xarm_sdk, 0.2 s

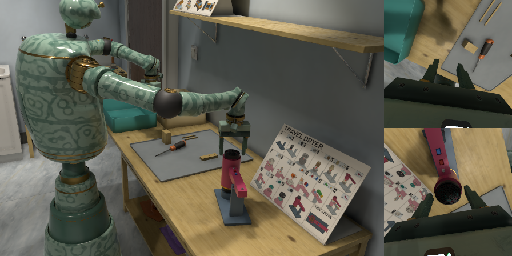R 527 -440 209, 0 0 -100, -93 38 0, 75. L 446 224 210, 0 -1 -100, 32 -95 1, 44. Base. Camera -168 -1437 792, 43 82 -38, 89 -45 3
right.set_servo_cartesian([526.7, -439.9, 209.4, -180.0, 0.2, -112.1])
right.set_gripper_position(582)
left.set_servo_cartesian([445.6, 223.9, 209.8, 179.7, 0.4, 18.5])
left.set_gripper_position(340)
base.move(0.0, 0.0, 0.0)

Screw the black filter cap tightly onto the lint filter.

right.set_servo_cartesian([526.6, -440.0, 209.2, -180.0, 0.3, -84.9])
left.set_servo_cartesian([445.6, 224.0, 209.9, 179.7, 0.3, 18.5])
base.move(-0.1, 0.0, 0.0)
